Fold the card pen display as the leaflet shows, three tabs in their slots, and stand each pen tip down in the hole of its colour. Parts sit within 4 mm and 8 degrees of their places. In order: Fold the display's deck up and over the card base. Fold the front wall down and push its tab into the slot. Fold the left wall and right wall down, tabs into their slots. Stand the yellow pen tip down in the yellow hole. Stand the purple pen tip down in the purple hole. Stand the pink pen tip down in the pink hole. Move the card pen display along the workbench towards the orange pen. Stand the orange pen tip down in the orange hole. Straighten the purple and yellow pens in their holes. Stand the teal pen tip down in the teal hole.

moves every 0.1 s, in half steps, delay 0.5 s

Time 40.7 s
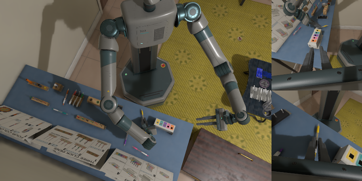C570 R496881333489573567599501515009e443802341 L581846318418558503503500600020e629823401

R555422494421528501500
R554434494422528506500
R552446491423528510500
R548458490422530514500
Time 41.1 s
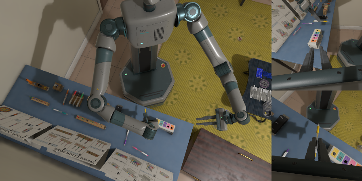C570 R502861332497591542600502504009e429788339 L581846319418558503503500600020e629823401

R544470489421530516500e604468483
R541486486422528518500e630454486
R538504483425528523500e653442492 Le491498489
R528520481434524521500e657442503
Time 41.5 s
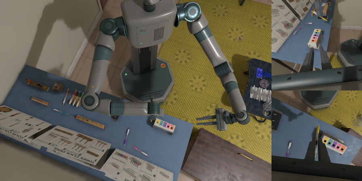C570 R511848331499600498599501487009e431777336 L581846319418558503504500600020e629823401

R518534480450518517500e626460510
R509536484468512512500e578480509
R503526488484506506500e532492505
hold
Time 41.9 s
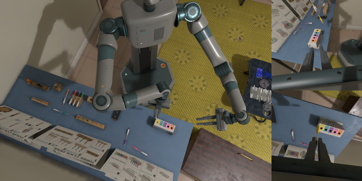C570 R518844329486589457595501470009e454770334 L581846319418558503503500600020e629824401

hold
hold
hold
hold
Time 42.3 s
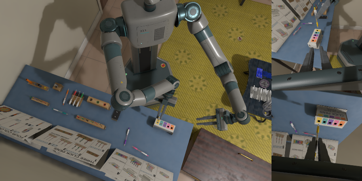C570 R521849325472572436592500460009e474765336 L581846319418558503503500600020e628823401

R500514506
R498526508
R498540508
R501546504
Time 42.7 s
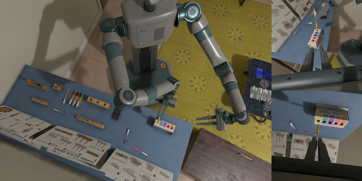C570 R521850325471571435592500460009e474765336 L581846319418558503503500600020e628823401

R501560502
R501572502
R501570502
R501560502
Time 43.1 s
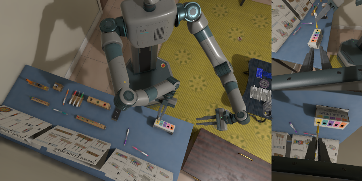C570 R520854326471571435591500460009e475767336 L581846319418558503503500600020e628823401

R501538502
hold
R503506503
hold
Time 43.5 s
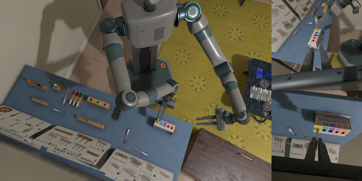C570 R520864326471571435591500459009e476775337 L581846319418558503503500600020e628823401

hold
R501500502500500500510
R501500502500500500504
hold
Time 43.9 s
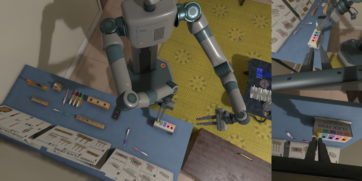C570 R520868326471571435592500460009e477778337 L581846319418558503503500600020e628823401

hold
R506492510
R512476526
R514448539
R508420548e511424497
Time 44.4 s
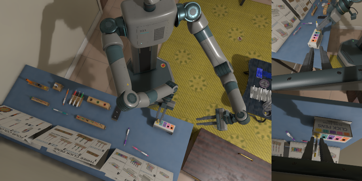C570 R520868326471571435592500460013e477778337 L581846319418558503503500600020e628823401

R498418539499498502500e503416497 Le492498492
R495444526e499438498
hold
hold
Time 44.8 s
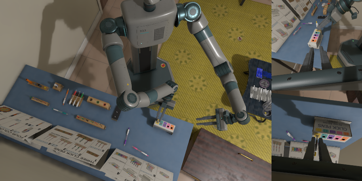C570 R521866328472571435592500460013e478776337 L581846319418558503503500600020e628823401

R501500502
hold
hold
hold
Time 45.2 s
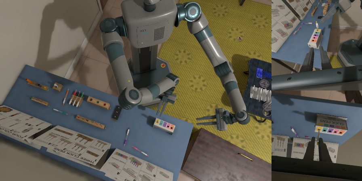C570 R521855333472571435592500461013e481766338 L581846319418558503503500600020e628823401

hold
hold
hold
R459474497500496500521
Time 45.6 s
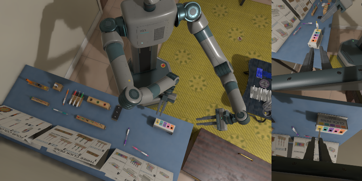C570 R521854334472571435592501461013e481765338 L581846319418558503503500600020e628823401

R418454488500494500500
R378460467498490499500
R362490452500490500500
R359522439500490500500
R365544434500492500500
R371560432500492500500e323522512
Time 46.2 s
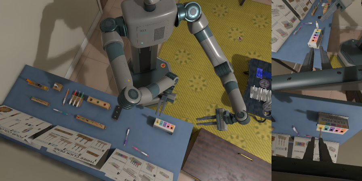C570 R514850332474571434593500463034e475762336 L581846319418558503503500600020e628823401

R377572433500490500500e318550523 Le492500492
R383586435e316580537 Le492498490
R394592442499492502500e327602548
R417588456e369592545
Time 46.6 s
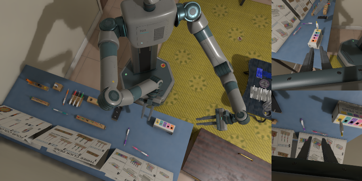C570 R493852323477571433595500468034e450757334 L581846319418558503503500600020e628823401

R443572472e414564534
R473546486498496499500e453530520
Re472514513
hold
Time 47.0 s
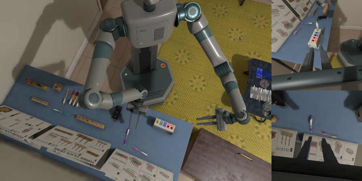C570 R474865311480571432596500472034e423768338 L581846319418558503503500600020e629823401

hold
hold
R503518497500500500496
R504536495
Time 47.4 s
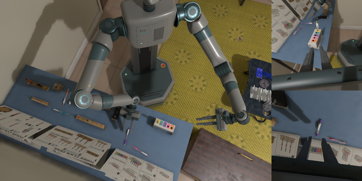C570 R466875307482571432597500474034e414776341 L581846319418558503503500600020e629823401

R504552493
R504556495
R505550497
R502540501
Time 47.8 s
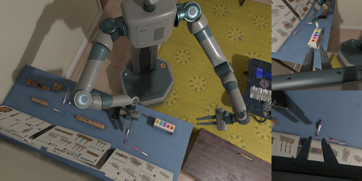C570 R466875307482571432597500475034e413777342 L581846319418558503503500600020e629823401

R503524503
hold
hold
R501502502
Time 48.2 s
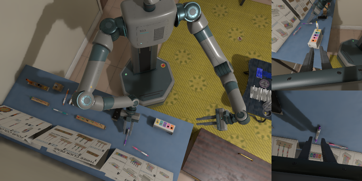C570 R466884306482571432597500474030e416783342 L581846319418558503503500600020e629823401

hold
hold
R501502502500500500470
hold
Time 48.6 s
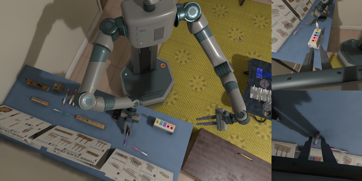C570 R466887306482571431597500475030e416785342 L581846319418558503503500600020e629823401

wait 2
R501488502502504501500
R505462504504508499500
R516432509509524496500
R532410521519546491500
R547404534526566487500e539444480
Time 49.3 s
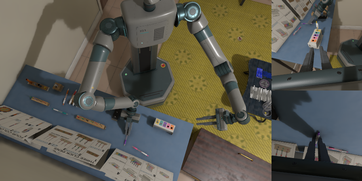C570 R467887306482571431597500475009e416785342 L581846319418558503503500600020e629823401

R557410542532578482500
R564420547534582476500
R568430548531584471500
R572440549525584468500
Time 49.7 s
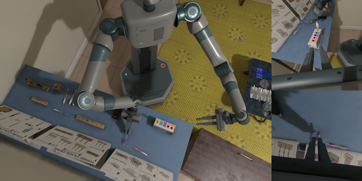C570 R468878307476574437593499464009e418779340 L581846319418558503503500600020e629823401

R572446547522584467500
R575452543518584464500
R576456540512584462500
R577460538507584458500
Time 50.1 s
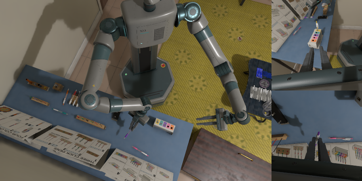C570 R478864314464587466567499426009e426773337 L581846319418558503503500600020e629823401

R578462534503582459500e462506510
R579464530497582458500
R578466525493582459500
R577470523488584459500
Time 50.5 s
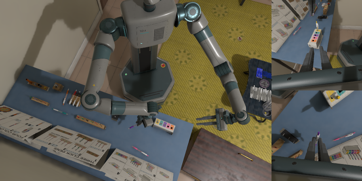C570 R490856321473596492525499403009e428772337 L581846319418558503503500600020e629823401

R576472519483584462500
R575476514481584464500
R572476511476582466500
R568480508471582469500
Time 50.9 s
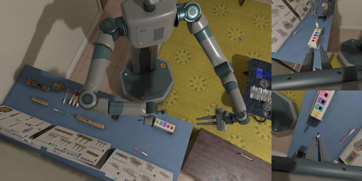C570 R504849326498600499471499404009e425773338 L581846319418558503503500600020e629823401

R565482505468582475500
R562486502465584478500e565526489
R558490499464584482500
R553496496460584487500
